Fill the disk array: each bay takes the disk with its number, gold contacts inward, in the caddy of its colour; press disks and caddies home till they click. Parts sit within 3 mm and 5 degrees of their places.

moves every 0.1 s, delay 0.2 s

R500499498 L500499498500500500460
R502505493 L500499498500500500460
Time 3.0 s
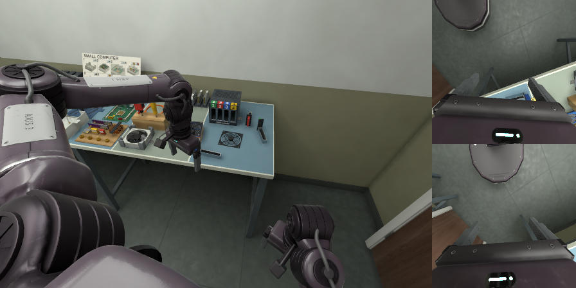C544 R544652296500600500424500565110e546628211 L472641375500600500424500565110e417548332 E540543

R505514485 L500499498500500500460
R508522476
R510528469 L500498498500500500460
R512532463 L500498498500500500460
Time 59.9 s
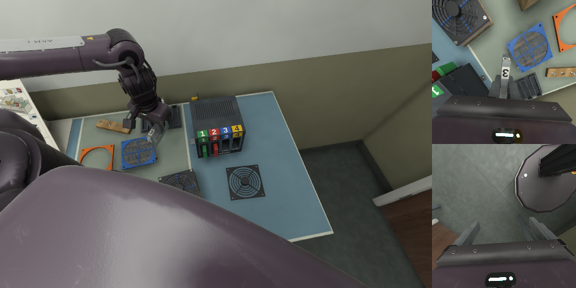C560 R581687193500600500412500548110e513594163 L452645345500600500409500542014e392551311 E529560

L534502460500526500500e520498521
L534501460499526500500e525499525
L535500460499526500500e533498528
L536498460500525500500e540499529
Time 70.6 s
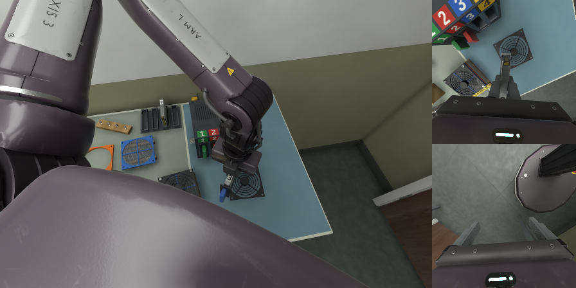C560 R580687193500600500412500548110e512594163 L511640309501600500593500464014e459524335 E529560

L497537520501476500500e492544509
L496536513500487500500e495538505
L497527507500496500500e495529503
Re501500499 L498514502e499514501
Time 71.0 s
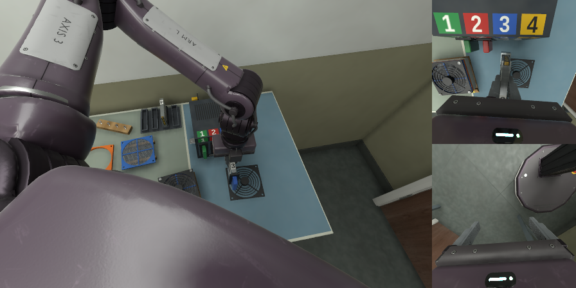C560 R580687192500600500412500548110e513594163 L510651321500600501599500513014e452539339 E529560

L500504500
hold
hold
hold
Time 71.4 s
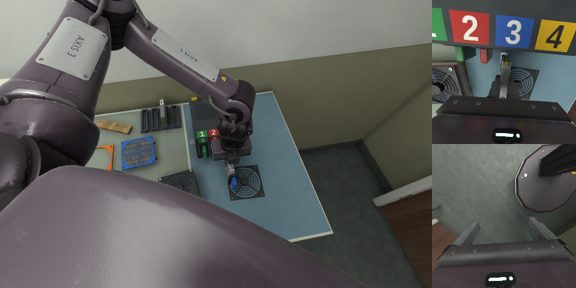C560 R580687192500600500412500548110e513593162 L509659324500600501599500517014e451547340 E529560

hold
hold
L500498499
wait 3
L498498505
L497498512500499500500
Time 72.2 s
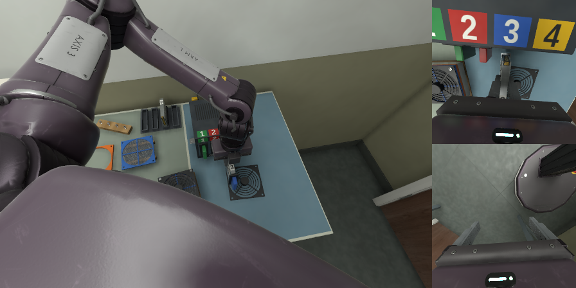C560 R580687192500600500412500548110e513593162 L510659324500600501599500517014e451547340 E529560

L496499517
L496499519
L496498522e489501500
L495498523e487507500
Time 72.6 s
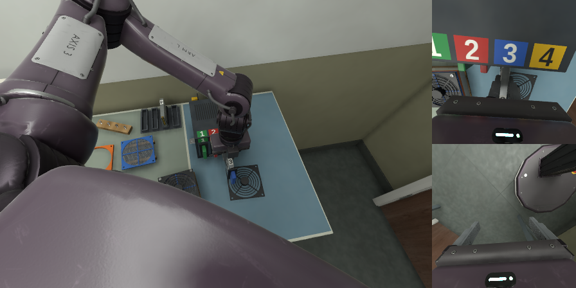C560 R580687192500600500412500548110e513593162 L509659330500600500598500518014e450546340 E529560

L496499515
hold
hold
hold
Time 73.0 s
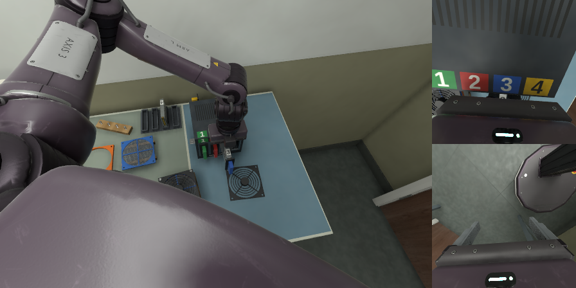C560 R580687192500600500412500548110e513593162 L507659337500600500598500518014e446549340 E529560

hold
L500499499500500500510
L500499499500500500508
hold
hold
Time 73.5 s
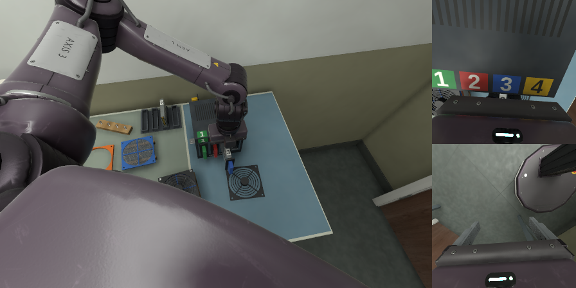C560 R580687192500600500412500548110e513593162 L507659337500600501598500518014e446549340 E529560

L499499499
hold
L499498499
L501486493
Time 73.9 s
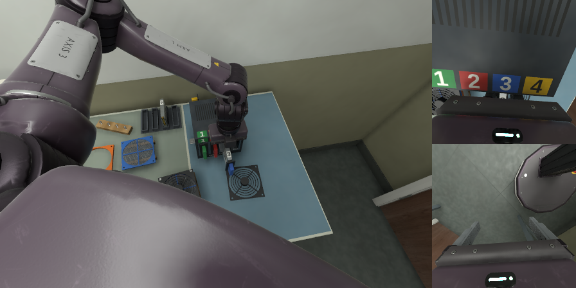C560 R580687192500600500412500548110e513593163 L507659337500600501598500518022e446549340 E529560

L502473486
L504472475
L506479465
L507492458
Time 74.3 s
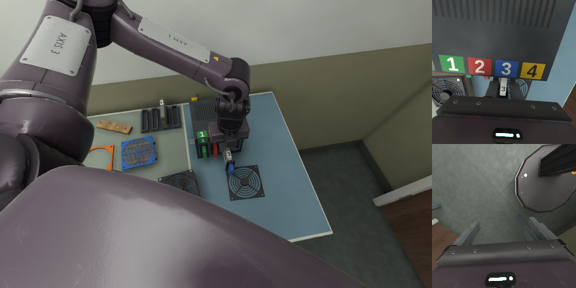C560 R580687192500600500412500548110e513593162 L508653334500600501598500518022e445546340 E529560

L507506457e521506501
L505527471e521516501
L502542489e516524500
L498532507
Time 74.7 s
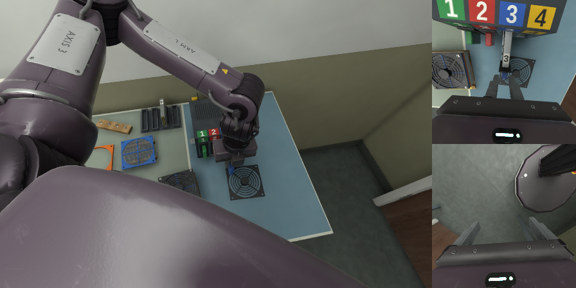C560 R580687193500600500412500548110e513594163 L511649318500600501598500518022e450545340 E529560

L495511521
L493498530500500499500
L492495536500500499493
L493497535
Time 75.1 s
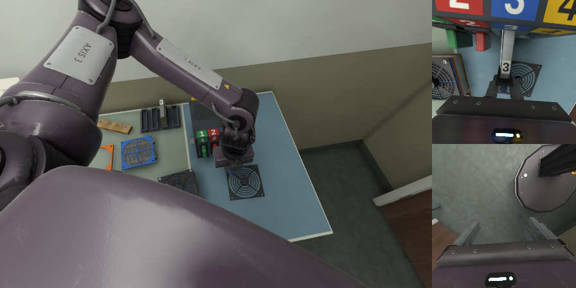C560 R580687192500600500412500548110e512593163 L511661319500600500598500518022e453551340 E529560

L494498531
L495499524
L495499519501500500484
L496499516
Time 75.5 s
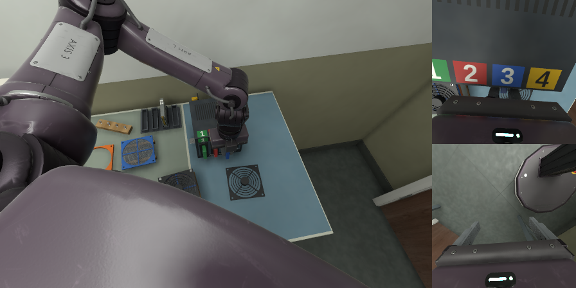C560 R580687192500600500412500548110e513593163 L508660335500600500598500518015e447549340 E529560

L496499520
L496499521
hold
hold
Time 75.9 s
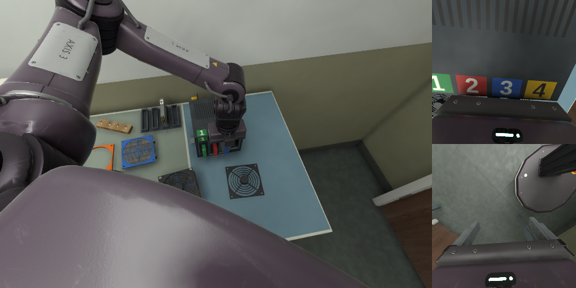C560 R580687194500600500412500548110e512594165 L507660340500600499599500517011e445550343 E529560

hold
L498499509e502494500
L500500500
L500500497
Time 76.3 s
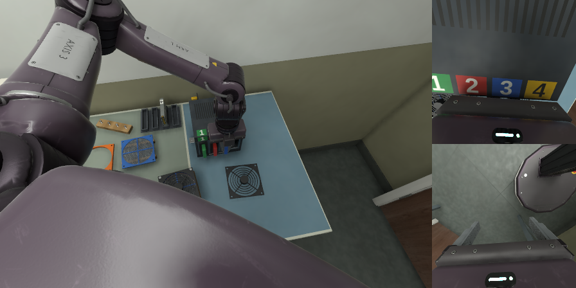C560 R580687194500600500412500548110e512594165 L507660340500600499599500517011e445550342 E529560

L500500496
L500500496
hold
hold
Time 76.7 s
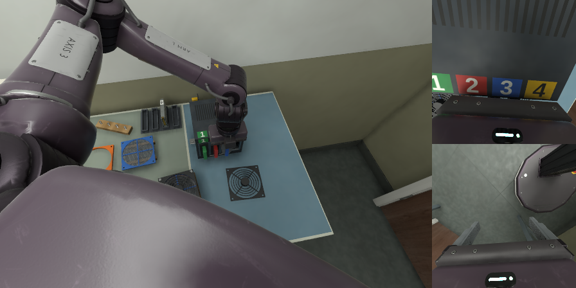C560 R580687192500600500412500548110e513594162 L508660337500600499599500517011e446548340 E529560

hold
L500500496501500500510
L500500496501500500506
hold
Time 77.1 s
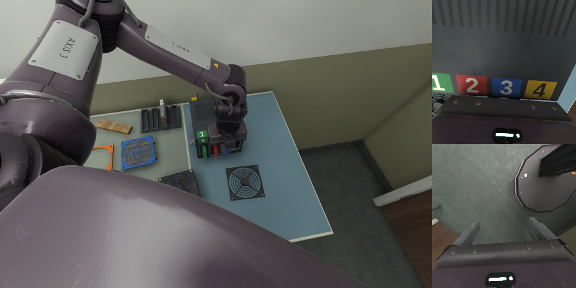C560 R580687192500600500412500548110e513593162 L507660337500600499599500517011e446548340 E529560

hold
hold
hold
L500497498
L500488497
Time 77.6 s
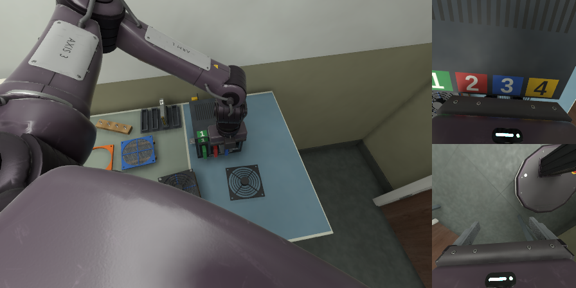C560 R580687192500600500412500548110e513593163 L507660336500600500599500517017e446549340 E529560

L500477496501500500511
L501465494
L500458496500498500540
L497457507499491500540
